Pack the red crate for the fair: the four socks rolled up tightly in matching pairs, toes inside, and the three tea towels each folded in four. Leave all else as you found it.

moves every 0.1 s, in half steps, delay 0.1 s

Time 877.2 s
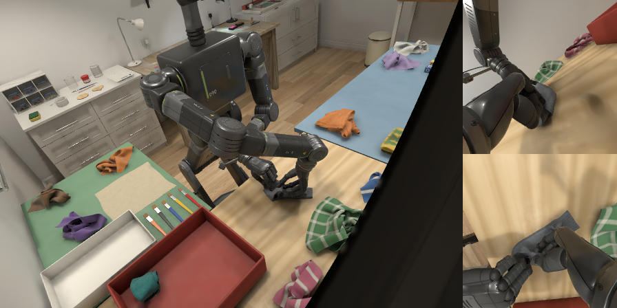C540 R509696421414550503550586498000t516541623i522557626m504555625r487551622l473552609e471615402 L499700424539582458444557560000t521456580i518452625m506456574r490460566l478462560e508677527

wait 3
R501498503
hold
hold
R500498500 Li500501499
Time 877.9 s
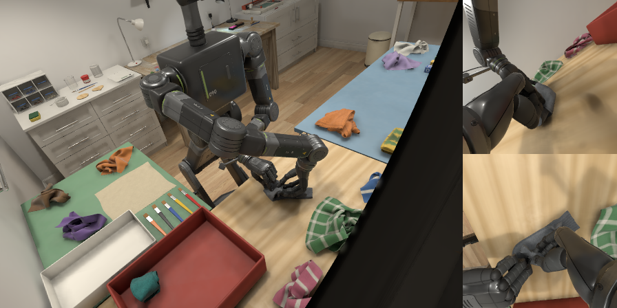C540 R509696422414550503550586498000t516541623i522557626m504555625r487551622l473552609e472615402 L499700424539582458444557560000t521456580i517451625m506456574r490460566l478462560e508677527

hold
hold
L499504502i500501500
L499506502
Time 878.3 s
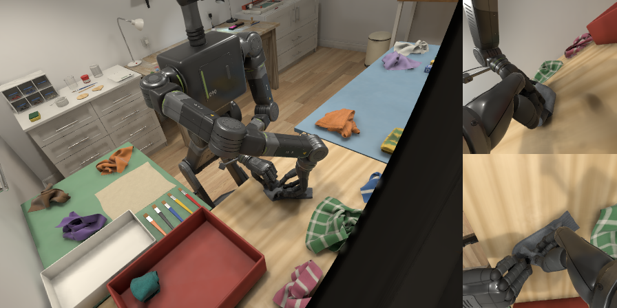C540 R509696421414550503550586498000t516541623i522557626m504555625r487551622l473552609e472615402 L499700424539582458444557560000t521456580i517452624m506456574r490460566l478462560e508677527

R499496502 L499504502i500502499
R499494502499500497500 Li500503499
R500492500500500493500t500511496i498492497m500498499r500503500l499503500 Li500503498
R503492499499500490500t500502499i499497499m500500499r500506500l500505500 Li501504498
